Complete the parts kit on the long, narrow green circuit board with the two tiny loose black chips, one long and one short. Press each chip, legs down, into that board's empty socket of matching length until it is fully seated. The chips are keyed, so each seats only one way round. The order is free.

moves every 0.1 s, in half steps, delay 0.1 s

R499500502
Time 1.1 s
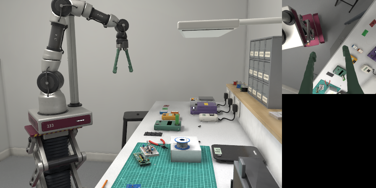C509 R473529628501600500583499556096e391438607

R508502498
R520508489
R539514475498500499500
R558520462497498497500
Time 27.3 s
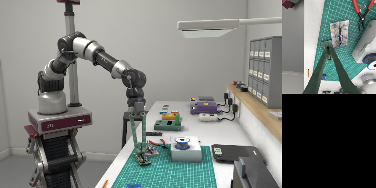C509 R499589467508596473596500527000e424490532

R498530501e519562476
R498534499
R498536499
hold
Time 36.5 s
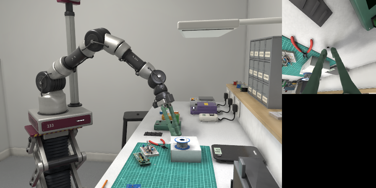C509 R538590516530589466564508576014e443484557

R498496509508438521506
R498496509507436519500
R497496505508434514500
R498496509509434512500
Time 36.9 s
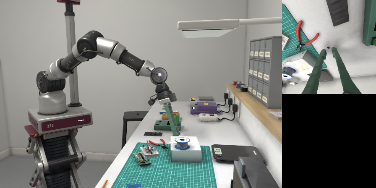C509 R538589517528594481528511595020e440489547

R498496509509434510500
R498496509508434506500
R498494509509436502500
R496494509508438500500
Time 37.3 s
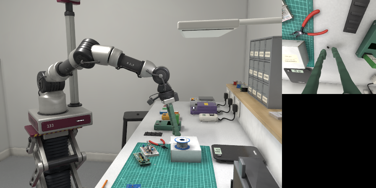C509 R538589518525597500479505598020e438499538

R496494509508448498500
R498494507505464497500
R497496505503480497500
R495496505
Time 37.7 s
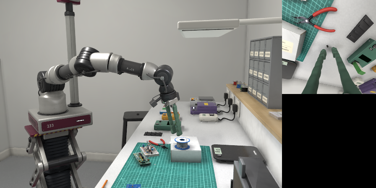C509 R538588518523596515445500583020e439507534

hold
R497496505498500501500
hold
hold
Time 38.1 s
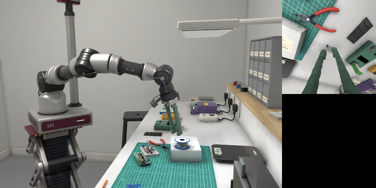C509 R538588518522596516442500581020e440508535

hold
hold
R494510502499498498493
R493524498
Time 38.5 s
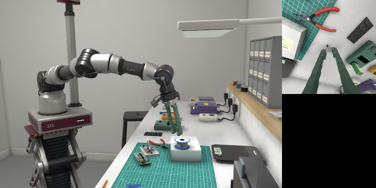C509 R538588518522596516441500581020e440508535

R493526498
R494520502
R495512503
R497508503
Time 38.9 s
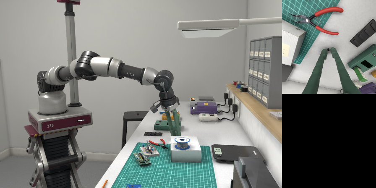C509 R538594517522596516441500581013e439511534

hold
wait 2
R497504503
R497502503500500500495
hold
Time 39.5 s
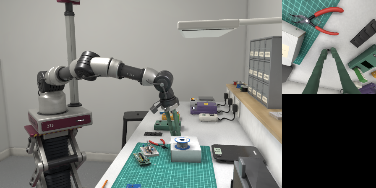C509 R538594517522596516441500581013e439511534

R497502503500500500495
R495502505500500500497
hold
hold
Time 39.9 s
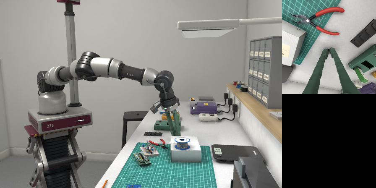C509 R538594517522596516441500581006e440512534

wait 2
R496500507
R496498507
hold
R496496507
R495494505
R495490505
R495486505
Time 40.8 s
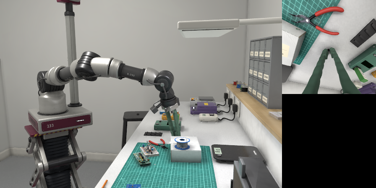C509 R538593517522596516441500581006e440511534

R495486505
R495486503
hold
hold
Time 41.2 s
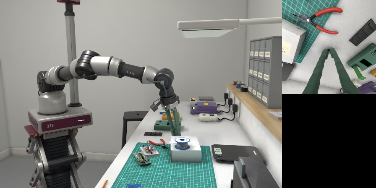C509 R538591517522596516441500581006e440510534

hold
R495482503500504500500
R494462500499512502500
R488436493497530505500e518506514
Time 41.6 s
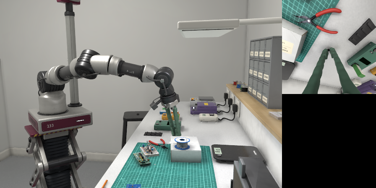C509 R538589517522596516443500582006e439509534

R481422484498548509500
R467424461499562511500
R458438443499570511500
R450462429498572509500
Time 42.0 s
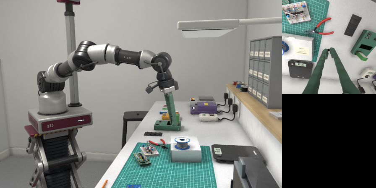C509 R533574510520598507478498598006e437500536

R443482418496574507500
R442494416495574505500
R443498418494572502500
R440498417494572500500
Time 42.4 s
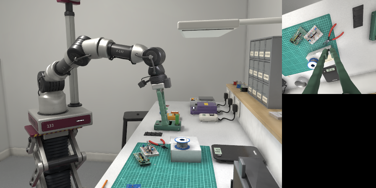C509 R522570491515599495533500594006e433495535

R440496415493574498500
R443500418491574496500
R443506420490572494500
R444520422490566492500e510562475
